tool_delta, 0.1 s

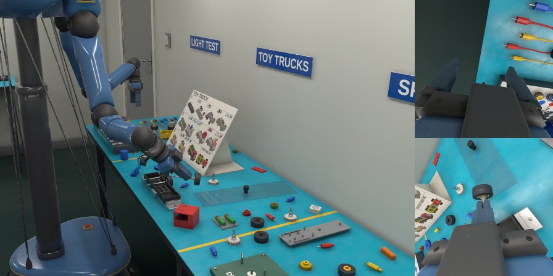R -65 574 1346, 61 72 34, 1 43 -90, 2. L -410 563 2383, 0 100 0, 43 0 -90, 94. Base. Camera 668, 0 31 95, 100 -1 0

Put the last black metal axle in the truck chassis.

R484507495499501481499 B500500500
